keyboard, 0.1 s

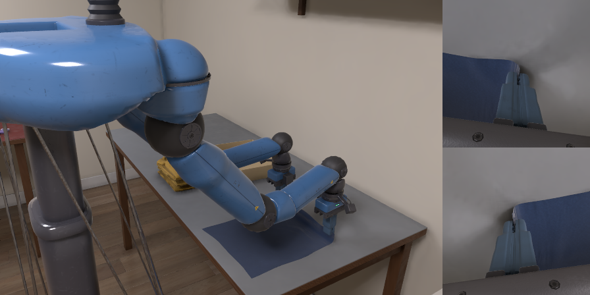R 355 717 1046, 6 100 4, -84 7 -54, 2. L 229 716 1247, 6 100 3, 84 -7 54, 2. Base. Camera 1553, 0 38 92, 100 -1 0

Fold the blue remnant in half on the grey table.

R> a6 r8 s5 i1 l2 x1 L> a6 r8 s4 i1 l1 x2
